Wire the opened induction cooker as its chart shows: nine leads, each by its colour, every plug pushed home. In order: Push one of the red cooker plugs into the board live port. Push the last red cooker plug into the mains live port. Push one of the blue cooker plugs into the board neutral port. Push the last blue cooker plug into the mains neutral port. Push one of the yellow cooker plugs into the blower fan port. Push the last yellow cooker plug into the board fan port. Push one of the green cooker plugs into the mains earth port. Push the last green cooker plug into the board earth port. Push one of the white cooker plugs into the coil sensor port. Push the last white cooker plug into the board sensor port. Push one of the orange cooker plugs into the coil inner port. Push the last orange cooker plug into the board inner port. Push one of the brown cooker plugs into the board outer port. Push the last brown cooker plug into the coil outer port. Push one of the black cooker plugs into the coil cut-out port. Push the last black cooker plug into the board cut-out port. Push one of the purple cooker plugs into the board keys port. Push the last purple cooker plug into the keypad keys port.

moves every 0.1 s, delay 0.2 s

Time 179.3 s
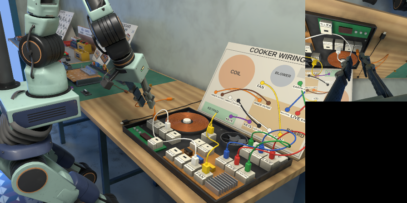C522 R494580454528587540411507546025e427455466

R511497513486487498500
R511497516486487498500
R509497518487486499500
R508496520487486499500
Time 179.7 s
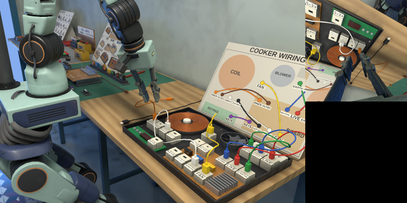C522 R498578459523594526405517525025e422454470

R508497521488486499500
R508497521488486498500
R508497521488486498500
R507497523488486497500
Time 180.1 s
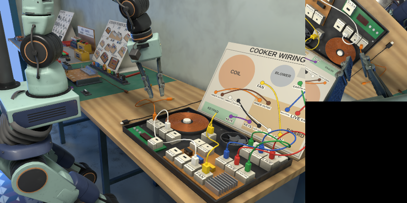C522 R502576467521597512402521500025e419453473

R507498523488486497500
R506498524488486496500
R507498524488486496500
R507498524488486495500
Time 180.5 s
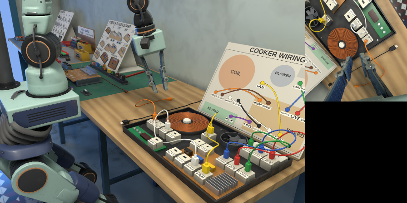C522 R505575477524597498406523475025e418453475

R507498524489486494500
R506497524489486494500
R506497524490486494500
R506498524490485493500
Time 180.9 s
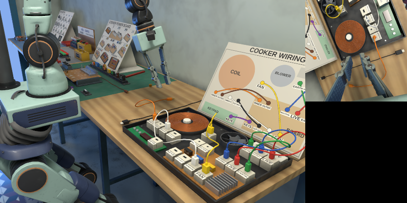C522 R508574488534593488416524452025e419453477

R506499525491485492500
R506499525491485492500
R506499525492485492500
R505499524492484492500
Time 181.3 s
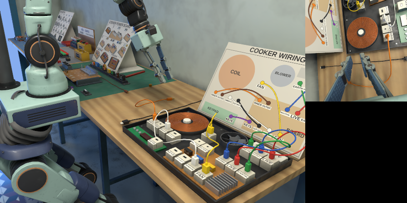C522 R510573498546587483431523431025e420454480

R504500524493484492500
R504500524493484492500
R504502524494483492500
R503503524494483493500
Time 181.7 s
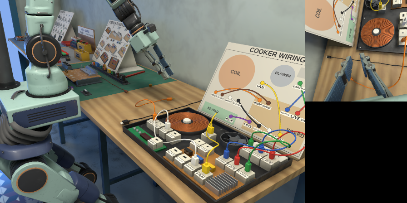C522 R512573509560579486453521415025e422454483

R501504522494483494500
R499505522494483495500
R497508520494482497500
R495511518494482499500
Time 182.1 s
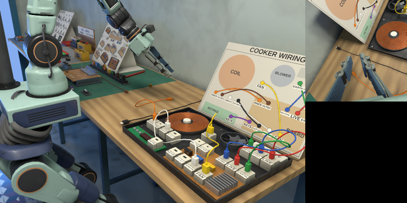C522 R513575519570572496478516404025e425455486

R494515516493483500500
R495521515493483500500
R497525513494485500500
R499528510495489500500
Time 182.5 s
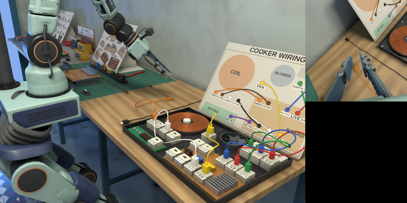C522 R511580527570571507504506400025e430457489

R500527507497493500500
R501521504
R501512501500499500500
R501505500
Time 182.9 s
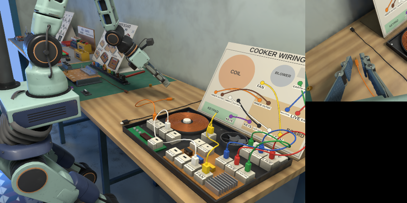C522 R510592531569571513518500402025e441461495

hold
hold
hold
R502506502
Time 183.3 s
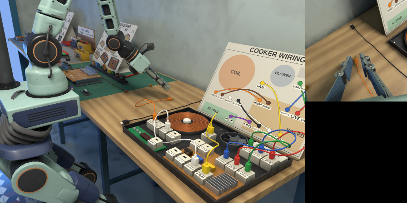C522 R511594531569571513519500402025e443462496

R504513503
R505519504500499500500
R504520504
R502519503
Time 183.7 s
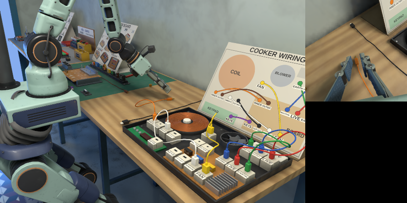C522 R512599532569571514519500402025e449466499

R501516502
R501511501
R501507500
hold
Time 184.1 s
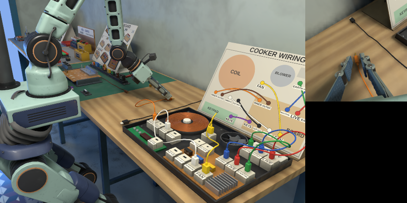C522 R513606533569571514520500402025e456471502

hold
hold
hold
R499500500500500500475
hold
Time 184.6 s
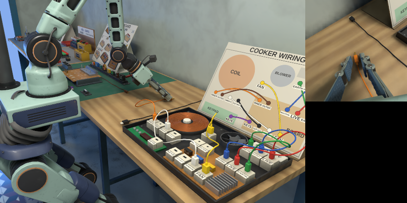C522 R513607533569571514520500402025e456472503

R500500500
hold
hold
hold
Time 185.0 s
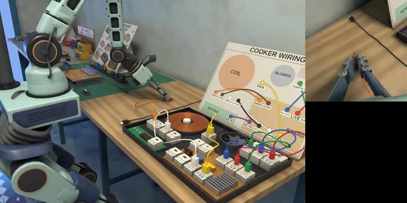C522 R513607533569571514520500402011e456472503

R500499499
R501490497500502501500
R502481494501504501500
R503476489502508502500
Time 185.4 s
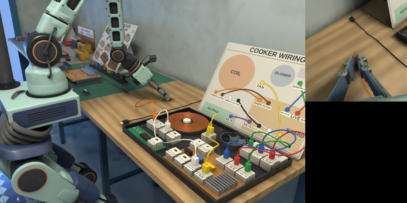C522 R513605532569571513519501402011e455470502

R505475483502513503500
R506477480503516504500
R506479478505517504500
R507481477505518503500
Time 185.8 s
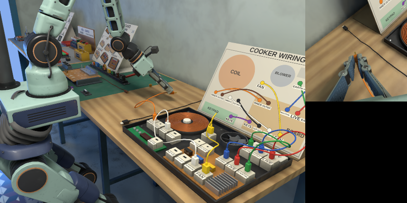C522 R515595526567574504501505400011e444463496

R507483477505518503500
R507485477505518503500
R507486476505518503500
R506487476505518503500
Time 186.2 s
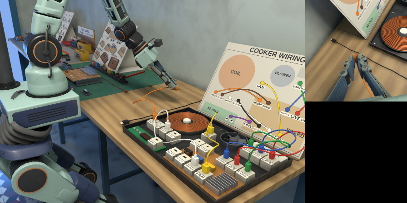C522 R518587516563577493475512404011e437459491

R506487475505518503500
R506488474506518503500
R506488474506518503500
R505489474506517504500
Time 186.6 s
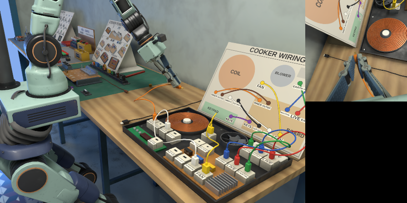C522 R521581505556581484449518416011e433457487

R504489473507517505500
R503489472508517504500
R503489472508516504500
R503490472509516505500
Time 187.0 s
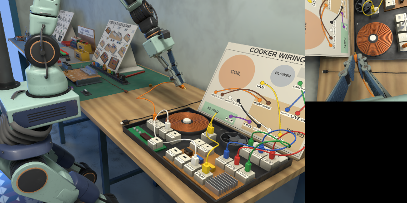C522 R523576493546586479429522433011e431456482

R503491472509516505500
R502491472509515504500
R501491472510515504500
R501491471511515504500
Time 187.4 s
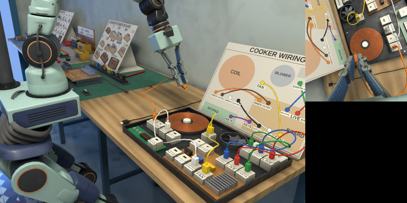C522 R524572481535592482414524455011e431456478

R501491471512514503500
R501492471512514503500
R501492471512514502500
R501493472513513502500
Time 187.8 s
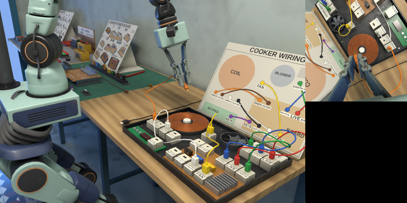C522 R525568469527596491405525480011e431455474

R500493471513513501500
R500493471513513500500
R500494472513514500500
R500495472513514500500
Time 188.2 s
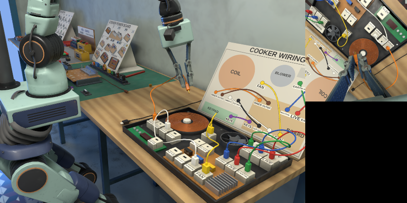C522 R525565456525597505403525504011e432456469

R500496473513513499500
R499496473513513498500
R500496473513513497500
R500498475512513497500
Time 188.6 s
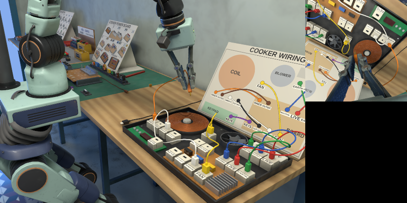C522 R525563444528594519407522529011e434457464

R499500475512514497500
R498501476512514496500
R498503477513514496500
R498506480512513496500
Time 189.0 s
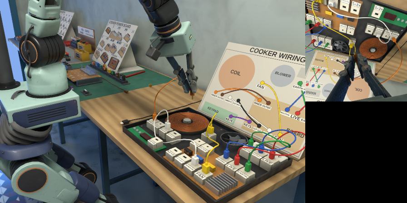C522 R525563434538588529416519551011e436458458

R498510483512513497500e503505481
R496515486513514497500
R495521488513514498500
R496527491513513498500
